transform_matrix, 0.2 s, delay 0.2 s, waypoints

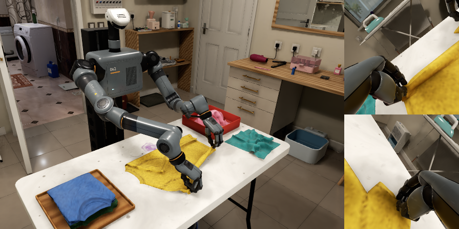R 781 -137 15, -4 -2 -100, 88 47 -5, 0, tips 18 44 119, 25 59 123, 6 59 121, -13 40 59. L 672 148 48, 12 0 -99, -99 0 -12, 0, tips 18 -43 121, 25 -58 123, 6 -56 123, -14 -43 56. Base. Camera 1312 -778 735, -64 63 -43, 69 72 4
right matrix: -0.470 0.882 -0.041 0.781 0.882 0.470 -0.022 -0.137 0.000 -0.047 -0.999 0.015; gripper: 0.000; thumb: 0.018 0.044 0.119; index: 0.025 0.059 0.123; middle: 0.006 0.059 0.121; ring: -0.013 0.040 0.059
left matrix: -0.003 -0.993 0.119 0.672 -1.000 0.003 0.003 0.148 -0.003 -0.119 -0.993 0.048; gripper: 0.000; thumb: 0.018 -0.043 0.121; index: 0.025 -0.058 0.123; middle: 0.006 -0.056 0.123; ring: -0.014 -0.043 0.056
base: 0.000 0.000 0.000

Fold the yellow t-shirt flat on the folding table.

right matrix: -0.470 0.881 -0.044 0.774 0.883 0.469 -0.024 -0.142 0.000 -0.051 -0.999 0.013; thumb: 0.019 0.050 0.118; index: 0.024 0.052 0.122; middle: 0.006 0.054 0.121; ring: -0.013 0.041 0.058
left matrix: -0.003 -0.994 0.112 0.672 -1.000 0.003 -0.001 0.147 0.000 -0.112 -0.994 0.048; thumb: 0.019 -0.050 0.118; index: 0.025 -0.054 0.122; middle: 0.006 -0.053 0.122; ring: -0.013 -0.041 0.058
base: 0.000 0.000 -0.001
